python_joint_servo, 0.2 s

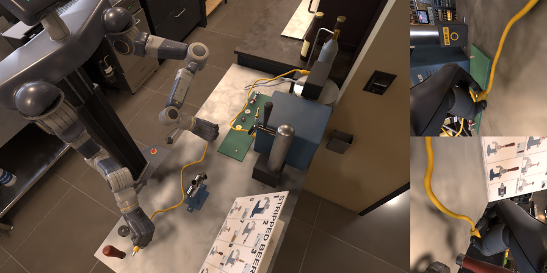R joints 12 4 8 114 -24 -71 -33, 417 -436 52, -10 -68 -72, 99 -9 -5, 3, tips 15 34 124, 16 59 125, 6 44 68, -10 40 60, -21 40 54. L joints 13 71 -103 94 22 -99 49, 497 84 47, 18 67 -72, -93 35 9, 4, tips 14 -32 124, 16 -58 125, 7 -44 65, -9 -41 58, -21 -40 53. Torso joints 591. Base. Camera 752 -451 893, -28 49 -83, 92 37 -9
right.servo_j([0.210, 0.070, 0.134, 1.992, -0.427, -1.240, -0.582])
right.gripper.move(0.003)
right.move_thumb(0.015, 0.034, 0.124)
right.move_index(0.016, 0.059, 0.125)
right.move_middle(0.006, 0.044, 0.068)
right.move_ring(-0.010, 0.040, 0.060)
right.move_little(-0.021, 0.040, 0.054)
left.servo_j([0.222, 1.233, -1.800, 1.648, 0.380, -1.726, 0.861])
left.gripper.move(0.004)
left.move_thumb(0.014, -0.032, 0.124)
left.move_index(0.016, -0.058, 0.125)
left.move_middle(0.007, -0.044, 0.065)
left.move_ring(-0.009, -0.041, 0.058)
left.move_little(-0.021, -0.040, 0.053)
torso.move(0.591)
base.move(0.000, 0.000, 0.000)

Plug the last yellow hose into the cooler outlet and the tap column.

right.servo_j([0.155, 0.084, 0.084, 2.140, -0.391, -1.424, -0.665])
right.gripper.move(0.000)
right.move_thumb(0.018, 0.065, 0.110)
right.move_index(0.022, 0.030, 0.110)
right.move_middle(0.006, 0.044, 0.065)
right.move_ring(-0.010, 0.041, 0.057)
right.move_little(-0.021, 0.041, 0.052)
left.servo_j([0.272, 1.319, -1.713, 1.687, 0.537, -1.709, 0.655])
left.gripper.move(0.000)
left.move_thumb(0.019, -0.064, 0.109)
left.move_index(0.023, -0.027, 0.109)
left.move_middle(0.007, -0.045, 0.063)
left.move_ring(-0.010, -0.042, 0.057)
left.move_little(-0.021, -0.040, 0.052)
